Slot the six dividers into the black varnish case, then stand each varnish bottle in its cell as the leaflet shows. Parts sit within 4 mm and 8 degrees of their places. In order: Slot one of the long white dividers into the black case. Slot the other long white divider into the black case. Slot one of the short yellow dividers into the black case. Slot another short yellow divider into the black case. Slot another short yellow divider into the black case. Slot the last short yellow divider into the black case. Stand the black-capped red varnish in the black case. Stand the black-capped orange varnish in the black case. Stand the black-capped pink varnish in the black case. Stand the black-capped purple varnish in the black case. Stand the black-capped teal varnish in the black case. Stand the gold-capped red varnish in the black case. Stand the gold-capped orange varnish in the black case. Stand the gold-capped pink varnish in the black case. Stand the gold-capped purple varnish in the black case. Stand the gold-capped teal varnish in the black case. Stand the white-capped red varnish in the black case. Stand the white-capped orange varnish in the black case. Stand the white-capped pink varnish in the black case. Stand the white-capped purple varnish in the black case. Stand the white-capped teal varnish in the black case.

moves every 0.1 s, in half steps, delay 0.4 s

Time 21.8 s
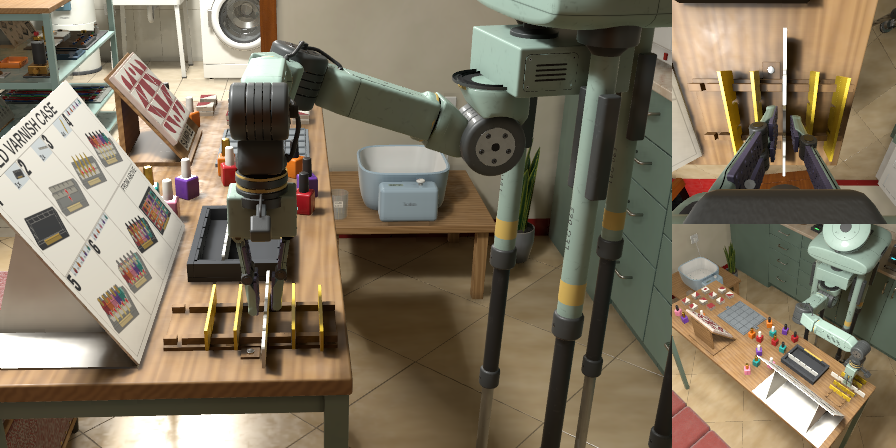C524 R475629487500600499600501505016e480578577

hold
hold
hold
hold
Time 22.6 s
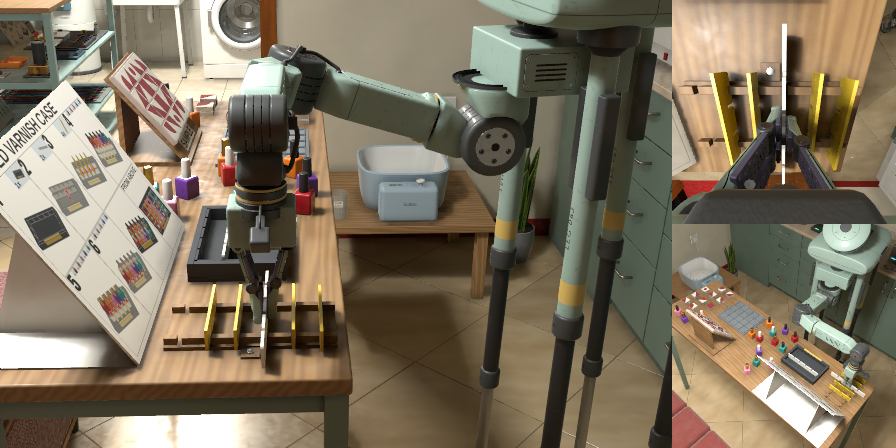C524 R475632487500600500600500505003e479579577

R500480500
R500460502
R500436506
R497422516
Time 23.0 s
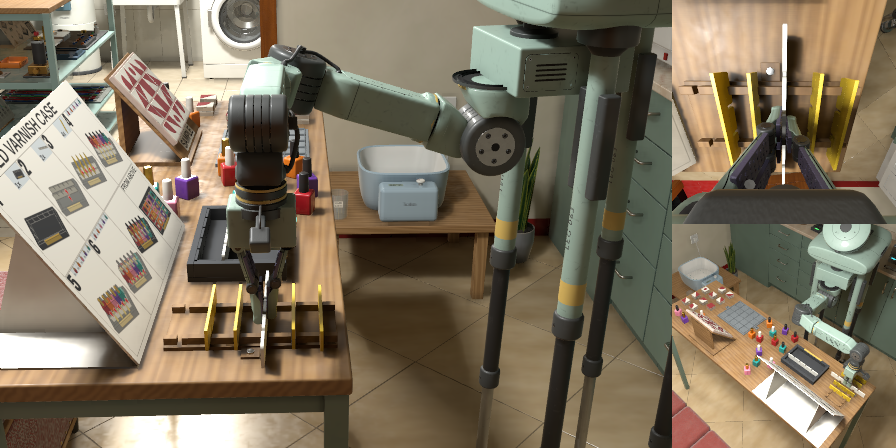C524 R475632487500600500600500505003e479579577

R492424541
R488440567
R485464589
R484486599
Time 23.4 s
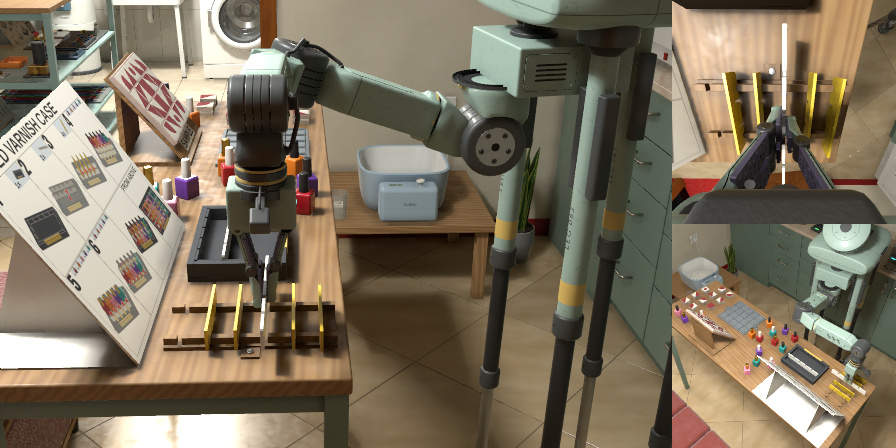C524 R475624488500600500600500505004e481576577

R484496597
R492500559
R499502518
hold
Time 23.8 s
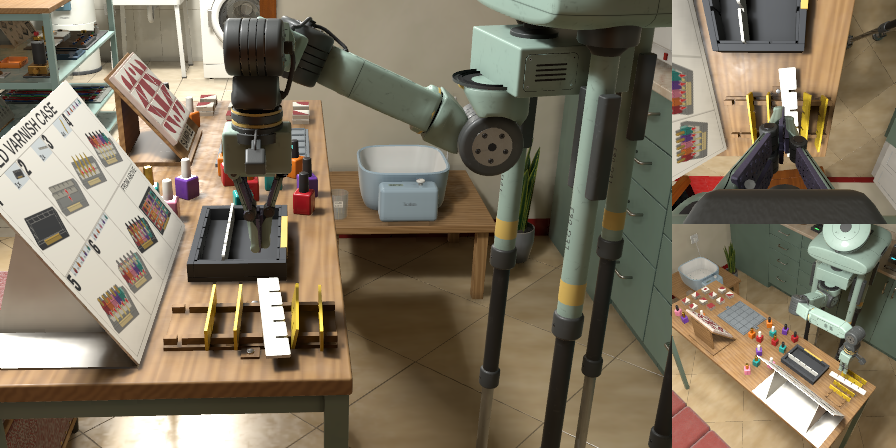C524 R473611500499600499600501505000e482570588

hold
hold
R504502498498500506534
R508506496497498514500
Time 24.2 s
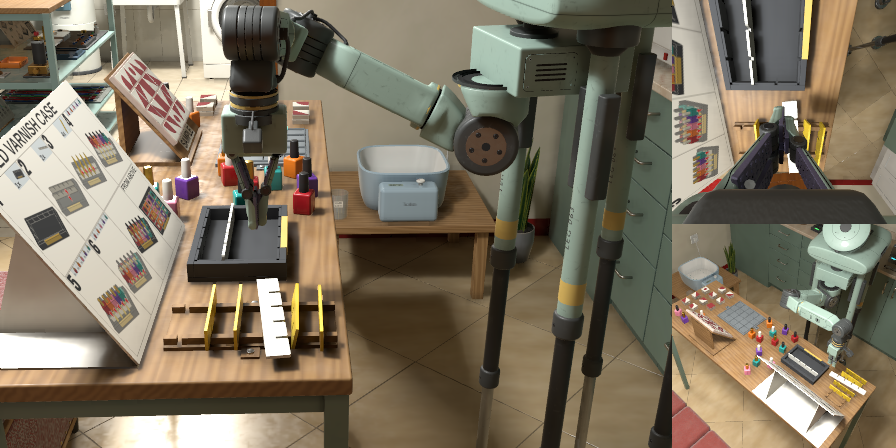C524 R471610513499600499600501505000e482569601

R516510495497496522500e500500508
R520512493498496528500e496510504
R521514489496496532500e498504504
R521514489494496536500e500500500
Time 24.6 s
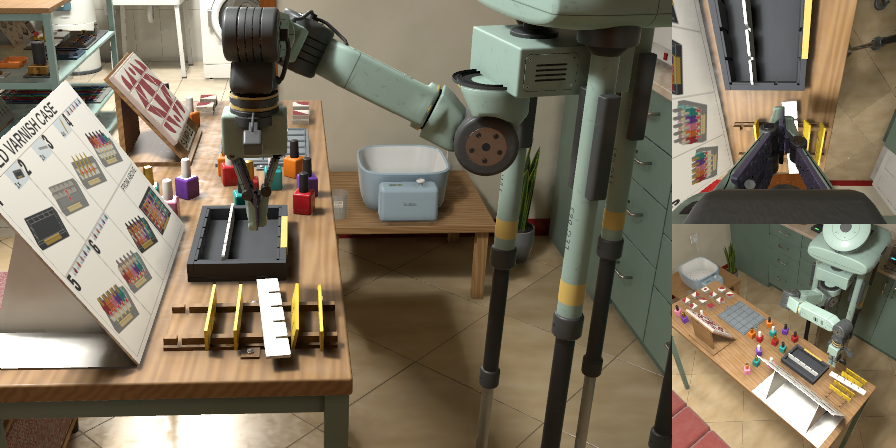C524 R471611513498600499600502505000e482569601

R521514489494496536500e498504494
R521516491496496534500e499502488
R521514491498496534500e497502480
R523514491498496536500e496504474
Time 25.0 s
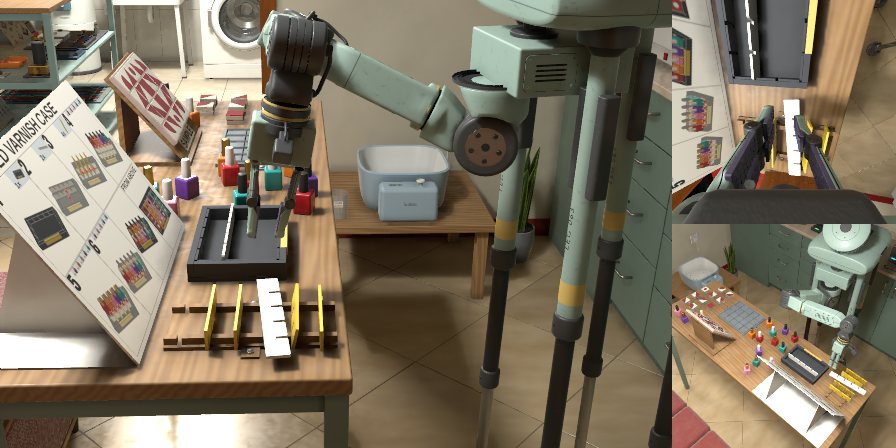C524 R475613512479598497597521508030e482570602

R523514489496496536500e500496470
R523514489496496536500e508484467
R517514491498498534500
R512516495498498528500
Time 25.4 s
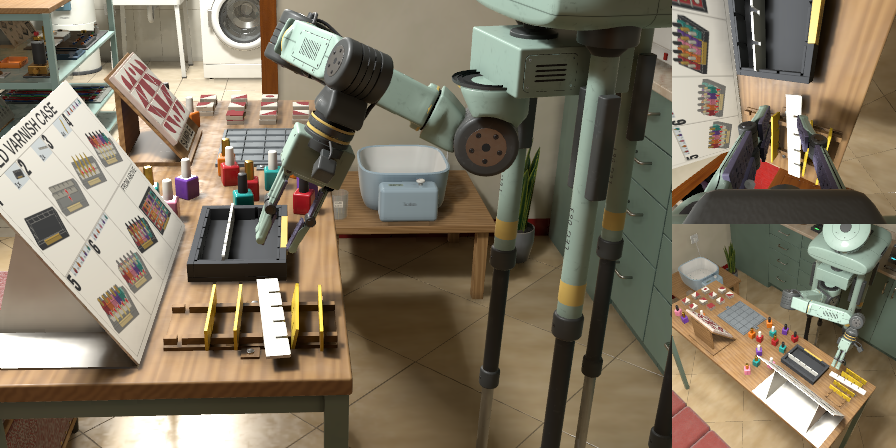C524 R479616510454589493588546510034e481570600

R504516498497498522500e503498476
R500514498497500518500e497510476
R500516498499500516500e493516476
R500514500499500514500e493518480
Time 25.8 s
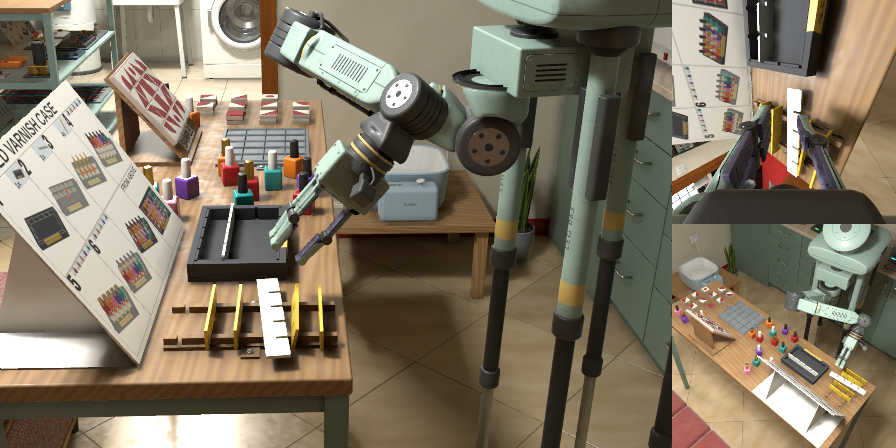C524 R484619507433574490573568510034e482567593

R498514500497500514500e497512482
R498514500497500514500
R498514500499500514500
R498514500499500514500
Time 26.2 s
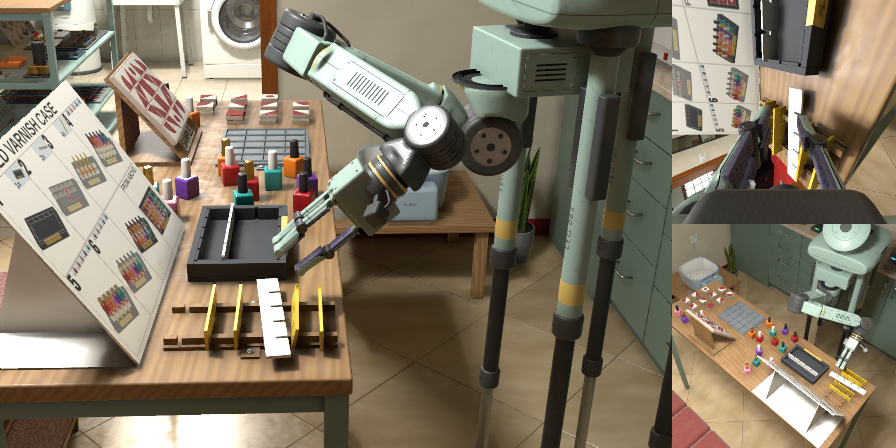C524 R484623507423563488562578509034e482568588

R498514500499500514500
R498512500499500514500
R498512500497500514500
R498510498497500512500
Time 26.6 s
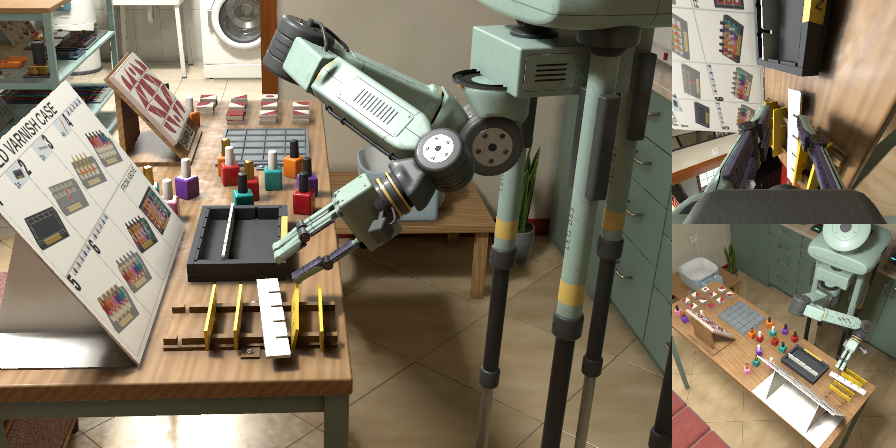C524 R484625507417554487553584508034e482569585

R500510500
R500510500
hold
R500504500
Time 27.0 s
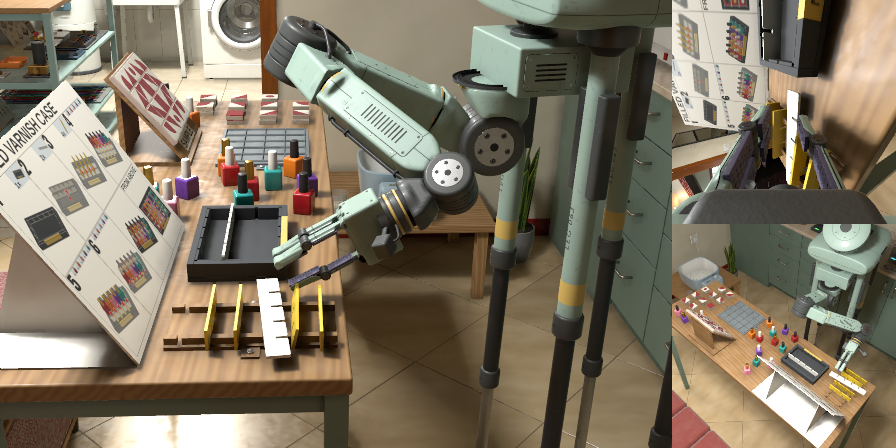C524 R483628507412545486544589507034e483569580

hold
hold
hold
R492504498
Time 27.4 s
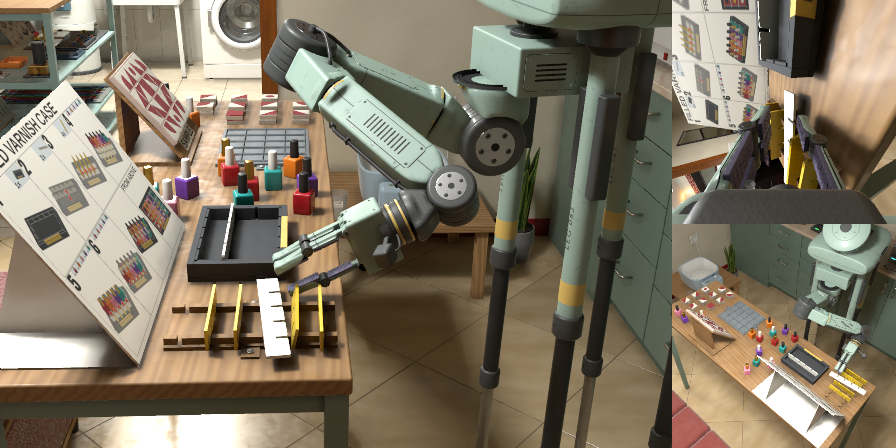C524 R483630507410542486542591506034e483570578

R486510497
R484510497
R486504497
R486502499
R488502499
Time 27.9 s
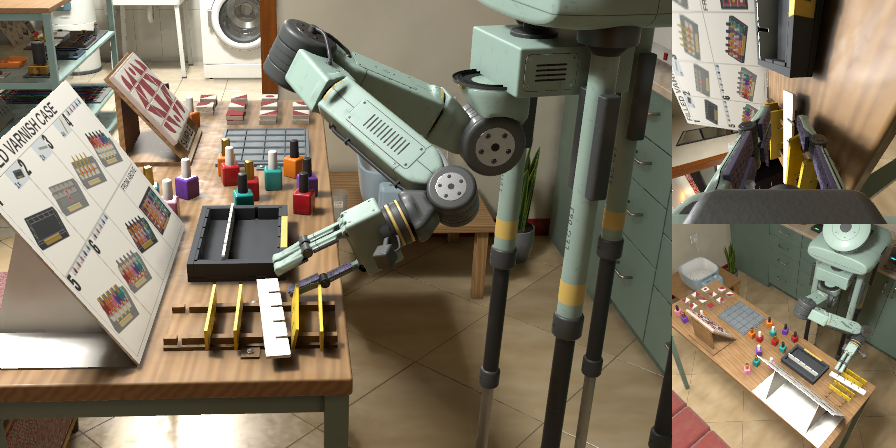C524 R483630507410542486542591506034e483570578

R492500498
hold
hold
R500500500500500500466
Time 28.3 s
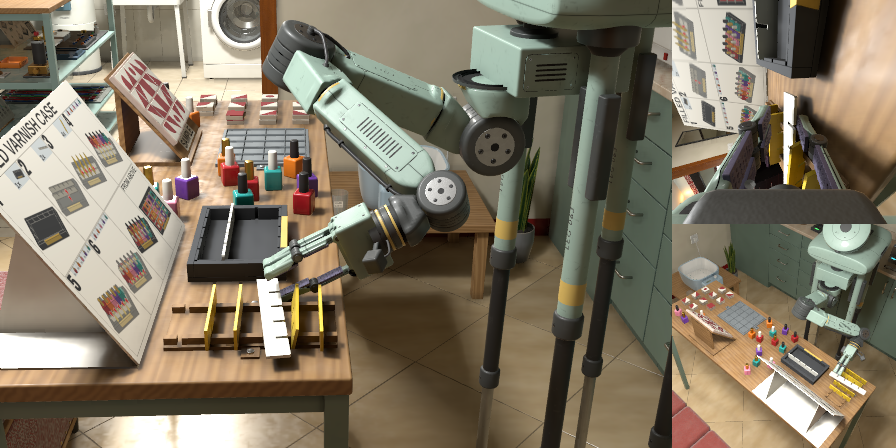C524 R479632506410542486542591506034e482571580

hold
hold
hold
hold
